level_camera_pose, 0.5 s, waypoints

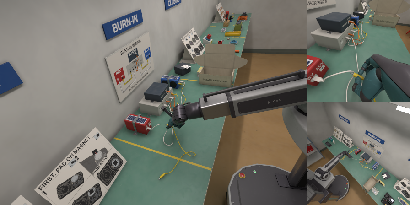R -13 717 732, -54 84 7, 51 26 82, 0, tips 19 37 104, 19 57 104, 7 32 69, -8 29 64, -18 31 56. Base. Camera 785, -9 58 81, 99 15 0
R497679433446584507551526582000t500500500i500500500m500500500r500500500l500500500 B500500500

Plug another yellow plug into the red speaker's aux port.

R482685444434573483534549580000t501514491i503488492r500500499l501500500
